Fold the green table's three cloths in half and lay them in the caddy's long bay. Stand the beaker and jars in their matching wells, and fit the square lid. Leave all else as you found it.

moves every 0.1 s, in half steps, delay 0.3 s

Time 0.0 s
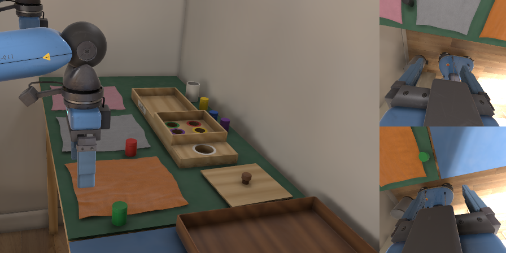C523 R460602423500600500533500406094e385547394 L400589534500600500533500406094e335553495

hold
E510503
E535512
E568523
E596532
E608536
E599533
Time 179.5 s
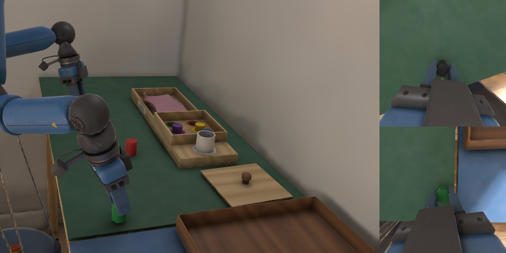C523 R476634443527595515550500413031e394594476 L422633585524597495480500402031e333588563

R504478506500494500500 L529458483500512500500
R506476510500494500500 L534464481500512500500
R509476513500492500500 L537476481500512500500
R512476517500490500500 L540486478500512500500
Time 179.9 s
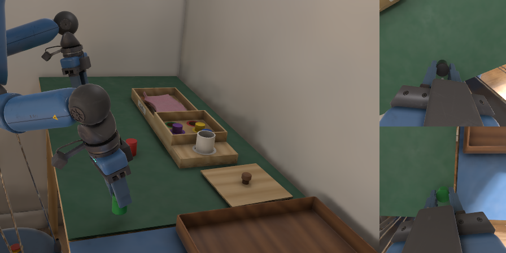C523 R477628444526595516553499415031e396594475 L426623582524597494473501404031e340590567

R512476520500488500500 L546494476500512500500
R513478522500488500500 L552496473500514500500
R515480523500488500500 L558498469498516499500
R514482525500488500500 L564498467498516499500
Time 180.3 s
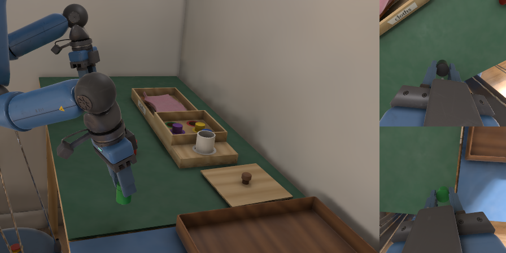C523 R479623447525595517559499419031e398594473 L435618578523597492464501407031e350593571

R517484524500488500500 L570496464500514500500
R515488523502488501500 L574496461500516500500
R513492522502488501500 L576496460500516500500
R513494522500488500500 L578498457498516499500
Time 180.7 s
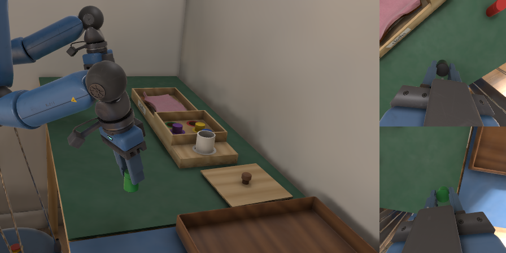C523 R482619452523595519566499425031e402594471 L449618571522597489454501411031e365594573

R515496523500486500500 L581498456498518499500
R517498524500486500500 L580496458501516498500
R519498525501486498500 L579496459501516498500
R518498527501484498500 L577498458498516499500
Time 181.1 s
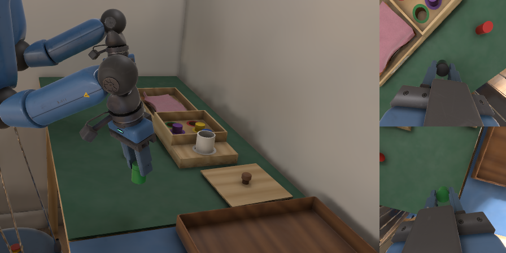C523 R485617458521595521573499431031e405594470 L466618561520597486443500418031e383593572

R518498527500484500500 L576498460498514499500
R519498528500484500500 L573498463500514500500
R519498528500484500500 L569498466501514498500
R516498526500486500500 L563498469501512498500
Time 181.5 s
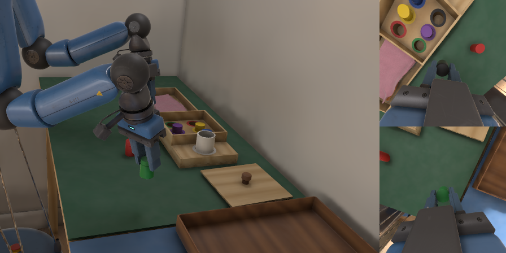C523 R489617463519595524580499441031e409594469 L484617552518597484433500426031e400587569

R515498523500486500500 L555498472500510500500
R514498521502488501500 L548496477498510499500
R512498520503490499500 L541496481499510497500
R510498516501492498500 L532498485501506498500
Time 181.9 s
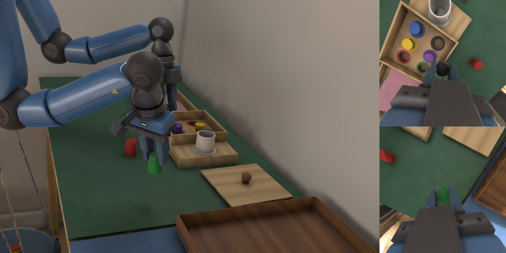C523 R493617469516595526587499450031e413594469 L499617545517597483426501433031e414580566

R507498513500494500500 L521500490500504500500
R504498506500496500500 L513504496500504500500
L510510498
L507520499500502500500
